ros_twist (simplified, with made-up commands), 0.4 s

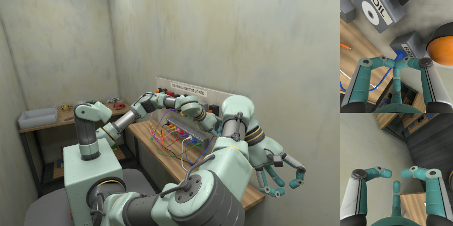R 442 -476 285, 30 -51 -81, -41 70 -59, 22, tips 0 -19 133, 16 9 133, -16 10 132. L 607 -54 244, 70 -7 -71, 70 -8 71, 1, tips 0 5 130, 8 -7 133, -10 -5 134. Base. Camera -12 -690 640, 45 84 -31, 87 -49 -4

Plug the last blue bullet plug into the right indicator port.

right_twist: {linear: {x: 0.004, y: -0.001, z: -0.002}, angular: {x: 0.00, y: 0.00, z: 0.00}}
right_gripper: {position: 0.022}
right_thumb: {thumb_x: 0.000, thumb_y: 0.000, thumb_z: 0.000}
right_index: {index_x: 0.000, index_y: 0.000, index_z: 0.000}
right_middle: {middle_x: 0.000, middle_y: 0.000, middle_z: 0.000}
left_twist: {linear: {x: -0.029, y: -0.001, z: -0.009}, angular: {x: 0.00, y: 0.00, z: 0.00}}
left_gripper: {position: 0.000}
left_thumb: {thumb_x: 0.000, thumb_y: 0.000, thumb_z: 0.000}
left_index: {index_x: 0.000, index_y: 0.000, index_z: 0.000}
left_middle: {middle_x: 0.000, middle_y: 0.000, middle_z: 0.000}
cmd_vel: {linear: {x: -0.001, y: 0.000}, angular: {z: 0.000}}
